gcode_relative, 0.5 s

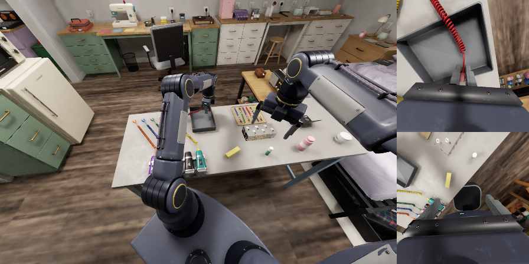R 445 31 1096, 0 0 -100, 0 -100 0, 110. L 592 400 859, -1 0 -100, 94 34 -1, 11. Camera 34 47 1478, 49 37 -79, 60 -80 0

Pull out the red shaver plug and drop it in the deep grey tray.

T1 G91 G1 X0.0 Y0.1 Z0.0
T2 G91 G1 X0.5 Y0.6 Z-29.8 A-0.2 B-0.5 C2.1 S8.2
